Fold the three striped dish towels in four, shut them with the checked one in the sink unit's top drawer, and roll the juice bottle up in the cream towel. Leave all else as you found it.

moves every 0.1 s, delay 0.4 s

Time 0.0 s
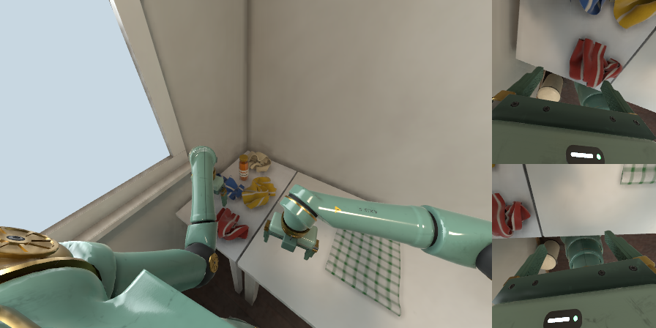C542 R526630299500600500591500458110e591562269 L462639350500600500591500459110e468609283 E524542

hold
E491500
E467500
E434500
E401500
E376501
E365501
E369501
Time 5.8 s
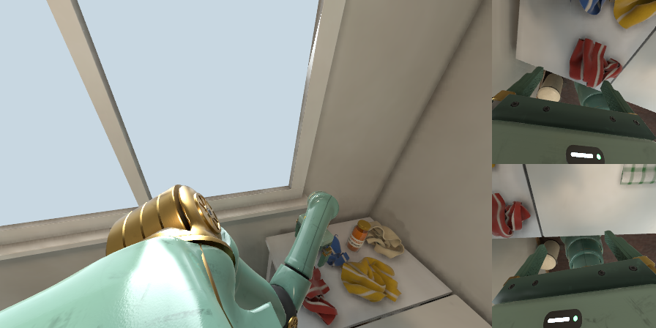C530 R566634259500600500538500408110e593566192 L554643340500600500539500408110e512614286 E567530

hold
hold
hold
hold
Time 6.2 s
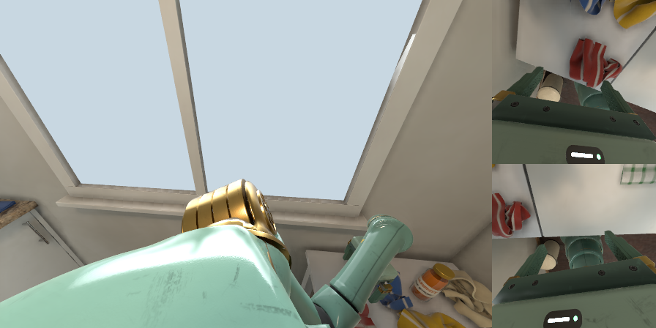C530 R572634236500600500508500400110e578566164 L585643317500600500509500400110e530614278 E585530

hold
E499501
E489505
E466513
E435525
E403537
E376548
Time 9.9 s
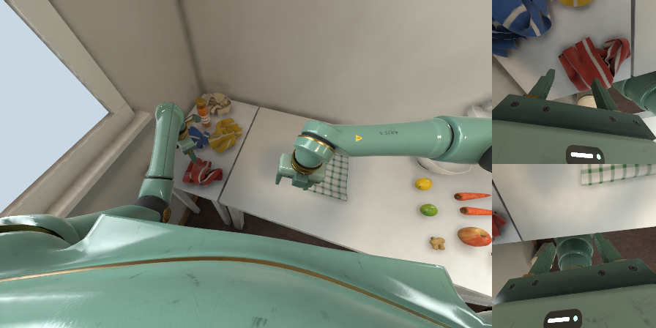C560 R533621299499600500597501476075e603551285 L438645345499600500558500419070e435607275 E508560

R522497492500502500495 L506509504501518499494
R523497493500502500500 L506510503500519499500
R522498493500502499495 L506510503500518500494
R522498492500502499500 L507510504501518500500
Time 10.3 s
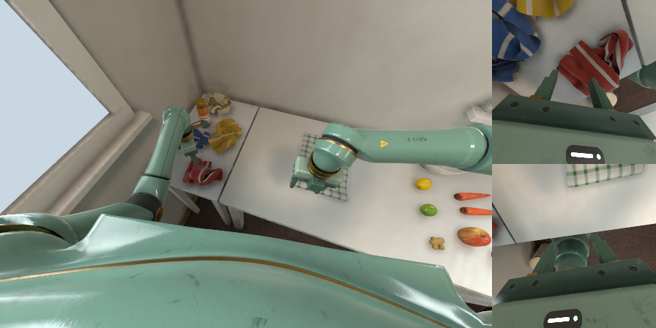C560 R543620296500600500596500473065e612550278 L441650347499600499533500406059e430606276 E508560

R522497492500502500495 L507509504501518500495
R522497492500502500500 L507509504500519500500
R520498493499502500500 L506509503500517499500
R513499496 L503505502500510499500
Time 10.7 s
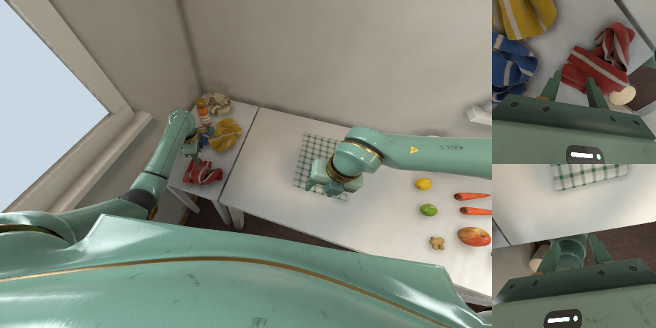C560 R552619293500600500596500471055e619548270 L444655349500600500506500400047e427604279 E508560

hold
L500500500500501500500
hold
hold
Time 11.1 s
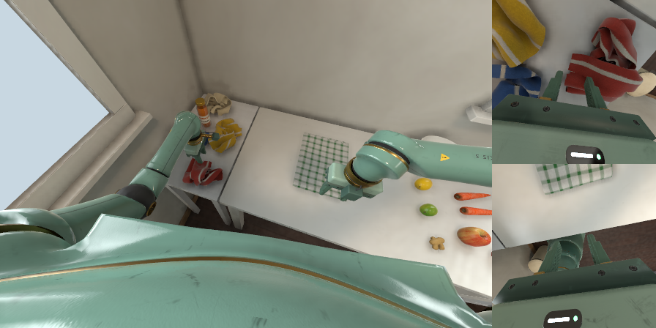C560 R562618290500600500595500468050e625545260 L447659351500600500479500402042e426602281 E508560

L500506499
L500513499
L499516499
L499516500
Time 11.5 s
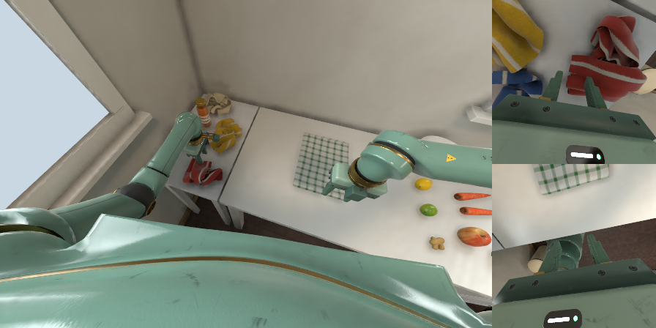C560 R563618290500600500595500468050e626545259 L447659351500600500475500403042e426602282 E508560

L499516500
L500514500501500500500
L500509499
hold
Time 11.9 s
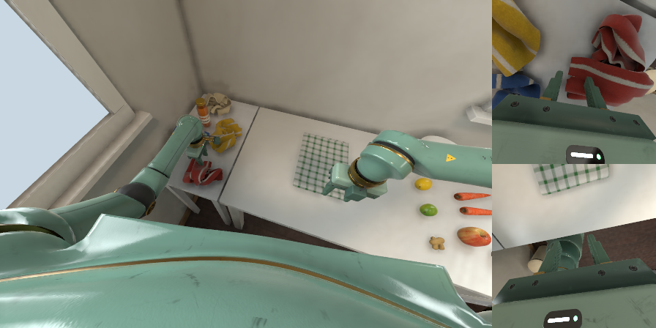C560 R563618290500600500595500468050e626545259 L447664350500600499475499403042e426602282 E508560

hold
hold
L501502500
L503505500
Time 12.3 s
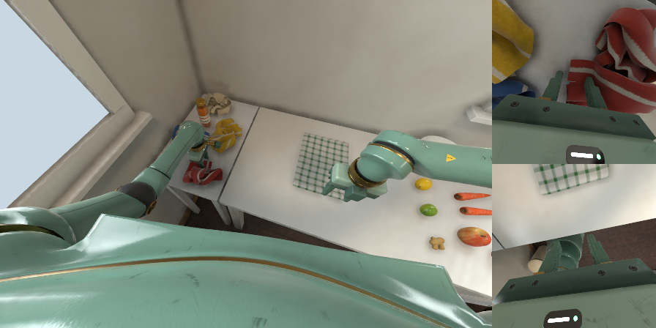C560 R563618290500600500595500468050e626545259 L447670350500600500475500403042e427602282 E508560

hold
hold
R500500500
L502503499
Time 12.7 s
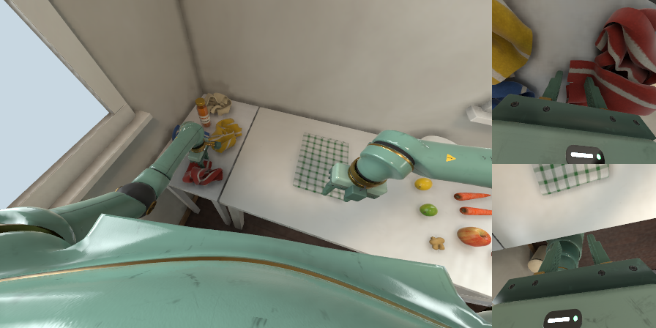C560 R563618290500600500595500468050e626545259 L447671351500600500476500403042e427602282 E508560

L502502499500500499492
L502501499
L502499500
L501499500501500500497
L501499500501500500490
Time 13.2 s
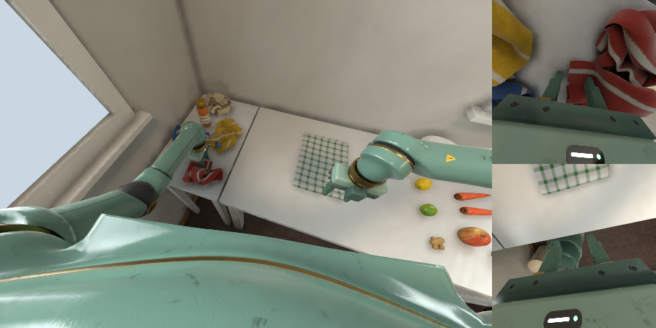C560 R563618290500600500595500468050e626545259 L448671351499600500475500403042e427602283 E508560

hold
L500500499500500500505
hold
hold
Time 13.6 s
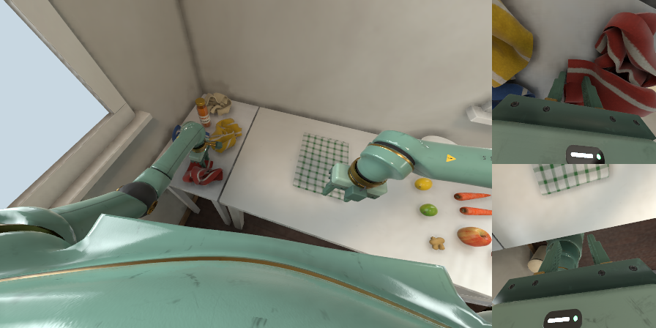C560 R563618289500600500595500468050e626545259 L448671350500600500475500403024e427602282 E508560

hold
hold
hold
hold
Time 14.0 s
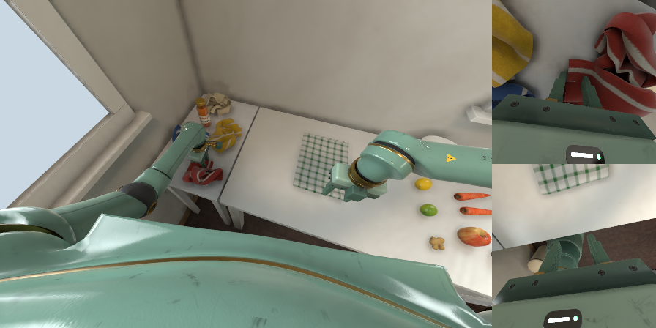C560 R563618289500600500595500468050e626545259 L448671350500600500475500403029e427602282 E508560

hold
hold
hold
hold
hold
hold
hold
hold
hold
hold
hold
hold
hold
hold
hold
hold
hold
hold
hold
hold
hold
hold
hold
hold
hold
hold
hold
hold
hold
hold
hold
hold
hold
hold
hold
hold
hold
hold
hold
hold
hold
hold
hold
L500500500500500500495
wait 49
L500499500500500500495
hold
L500500500
hold
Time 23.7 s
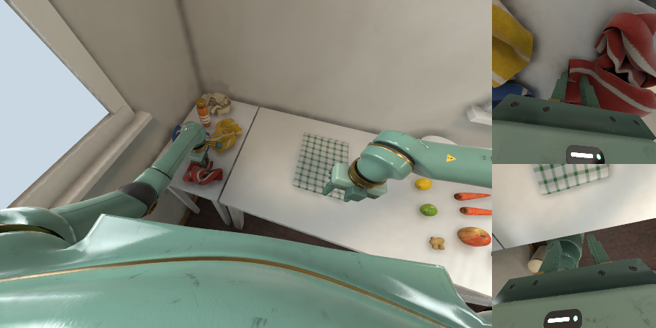C560 R563618289500600500595500468050e626545259 L448671350500600500475500403025e427602282 E508560

hold
L500500500500500500495
hold
hold
hold
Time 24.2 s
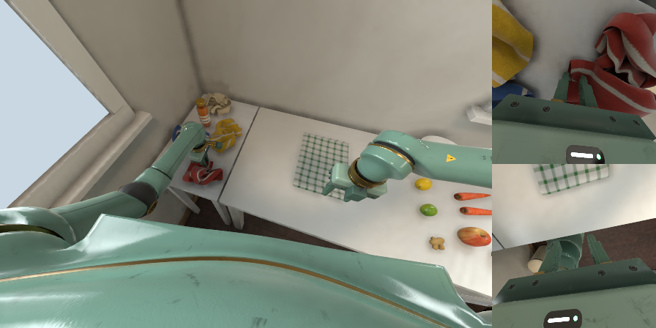C560 R563618289500600500595500468050e626545259 L448671350500600500475500403020e427602282 E508560

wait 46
L500499500500500500495
hold
L500500500
hold
hold
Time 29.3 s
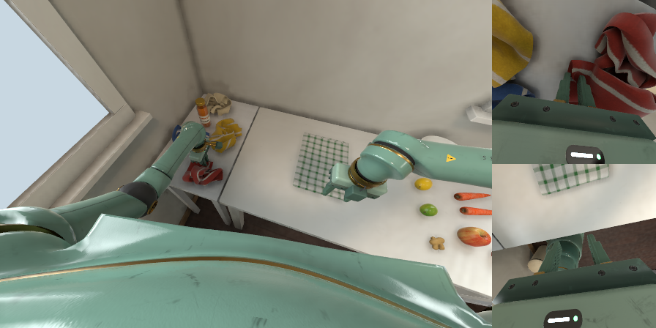C560 R563618289500600500595500468050e626545259 L448671350500600500475500403015e427602283 E508560

L500500499500500500497
hold
L500500500500500500504
L500500500500500500495
hold
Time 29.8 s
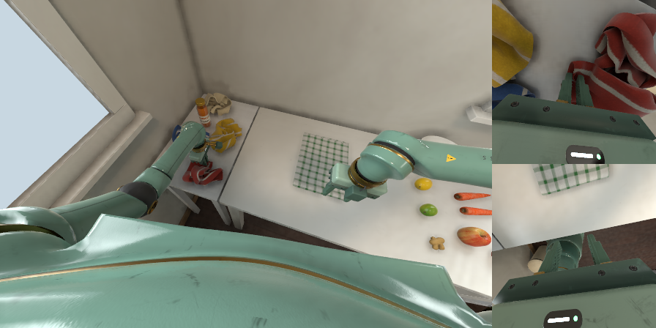C560 R563618289500600500595500468050e626545259 L448671350500600500475500403010e427602283 E508560

hold
hold
hold
hold
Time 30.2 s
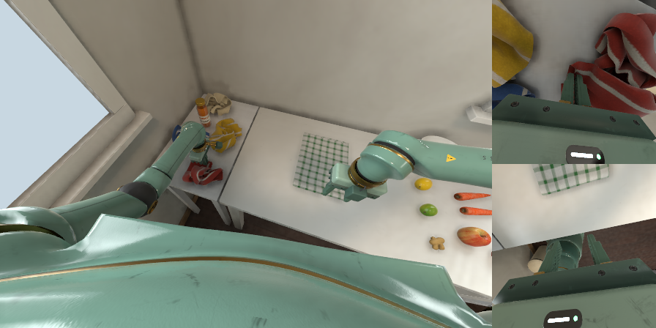C560 R563618289500600500595500468050e626545259 L448671350500600500475500403002e427602283 E508560

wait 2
L502489499
L505478499
L506473499
L507474498
L507474498
L506474499
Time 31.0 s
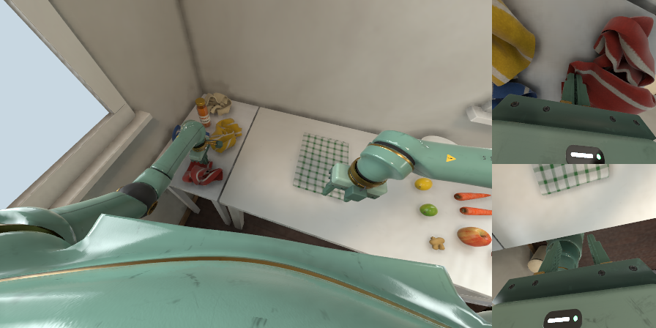C560 R563618289500600500595500468050e626545259 L449667350500600500475500403002e427602282 E508560

L506474499
L506475499
L504485500
L502495500
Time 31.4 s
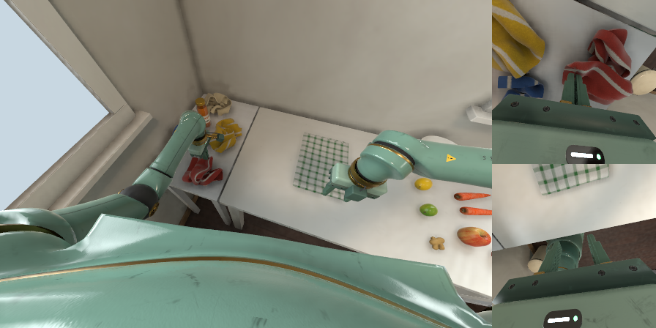C560 R563618289500600500595500468050e626545259 L452656350500600500475500403002e428603281 E508560

hold
hold
L503482497
L506465494
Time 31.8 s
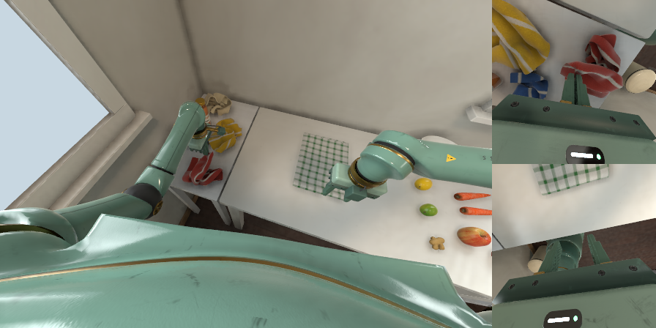C560 R563618289500600500595500468050e626545259 L454648350500600500475500403002e430603282 E508560

L507459492
L507459493500500500500e510498506
L507460495e469486520
L506462495e443472531
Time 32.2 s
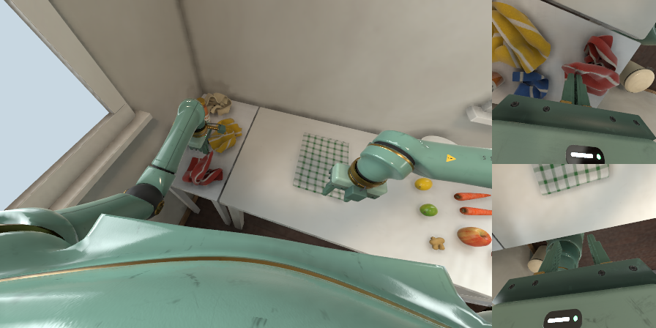C560 R563618289500600500595500468050e626545259 L455643349500600500476500403002e431603281 E508560

L505463492e443461534
L508461492e455456533
L514460492498500496500e468456530
L518461494499499493500e478459525
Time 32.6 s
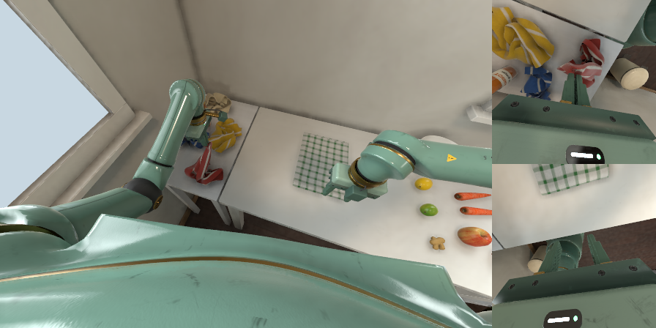C560 R563618289500600500595500468050e626545259 L458625346499600502475502403002e430601285 E508560

L521460495500499492500e485461521
L524459496501500492500e494467519
L525459496501500491500
L526460496501500491500
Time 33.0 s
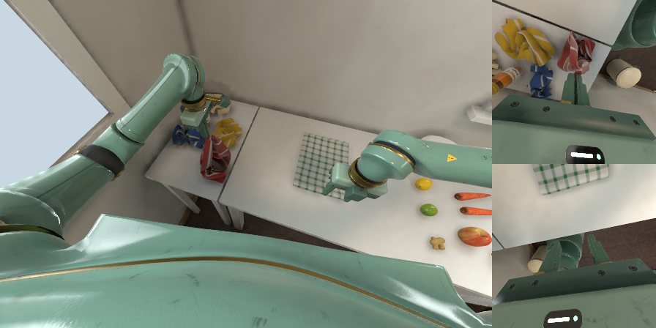C560 R563618289500600500595500468050e626545259 L463609343502600501475502403002e411584299 E508560

L526460496501500492500
L526460496501501492500
L525460496502500492500e513482512
L525461496502500492500e514484511
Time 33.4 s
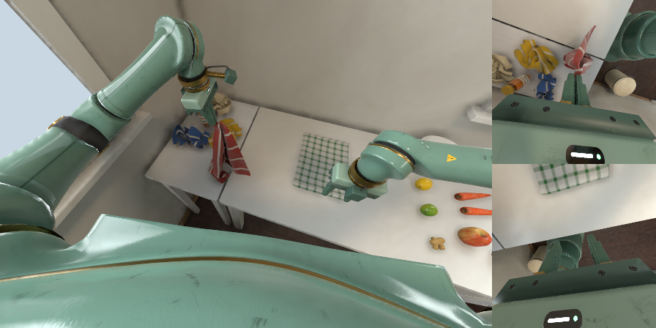C560 R563618289500600500595500468050e626545259 L473592342514599503477506403002e408570307 E508560

L525460496502500492500e515482511
L525461497501500492500e515481510
L516474498501500495500e511487506
L507489499
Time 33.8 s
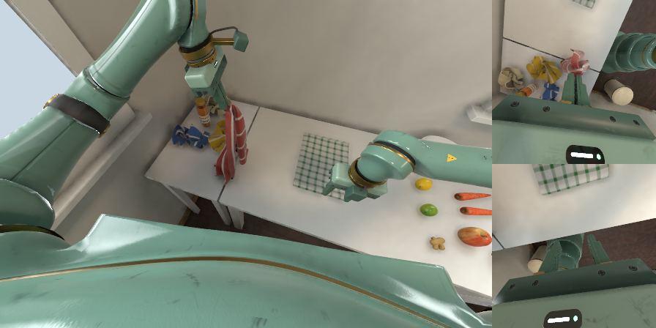C560 R563618289500600500595500468050e626545259 L484575340525597505477511403002e413561313 E508560

L501498499500500499500
hold
hold
hold
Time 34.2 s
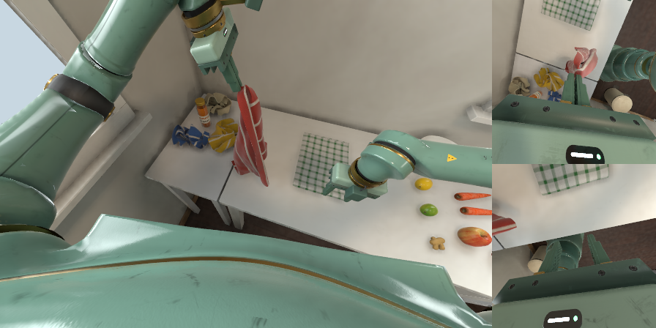C560 R563618289500600500595500468050e626545259 L492563339533594507478514403002e418553317 E508560

hold
hold
hold
hold
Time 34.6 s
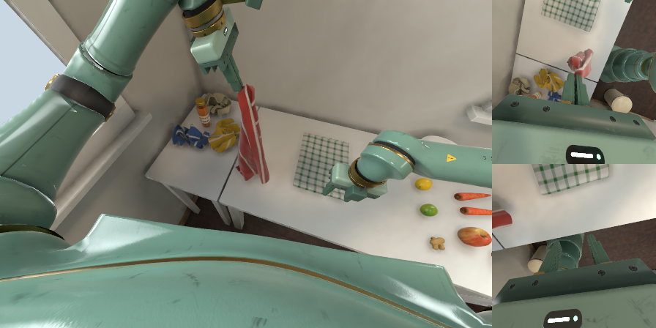C560 R563618289500600500595500468050e626545259 L492562339533594506478514403002e419553317 E508560

hold
hold
hold
hold
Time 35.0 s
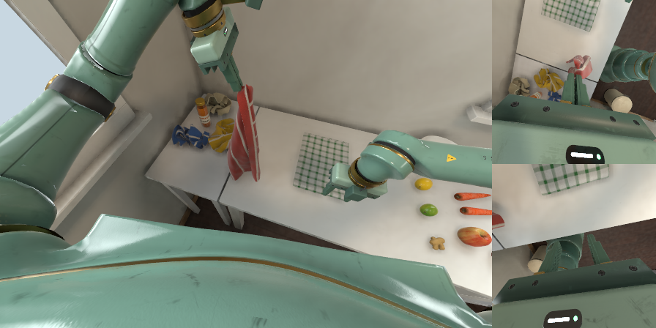C560 R563618289500600500595500468050e626545259 L492562339533594506478514403002e419553317 E508560

hold
hold
hold
hold
